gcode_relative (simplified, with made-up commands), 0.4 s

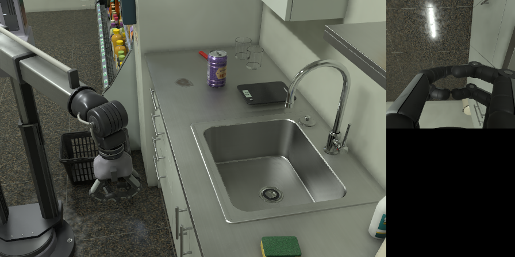R 821 493 135, 0 0 -100, 0 100 0, 0, tips 2 2 146, 18 10 112, -18 9 111, -18 -9 111. Camera 1666 503 908, -81 18 -56, 21 98 1

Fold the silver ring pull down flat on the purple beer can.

G91 G1 X-10.1 Y7.1 Z0.0 A1.0 B-1.1 C0.5 S0.0
M100 (thumb) 0.2 -1.0 1.1
M100 (index) 0.0 0.3 -1.0
M100 (middle) 0.0 2.2 0.9
M100 (ring) 0.0 -2.2 0.9
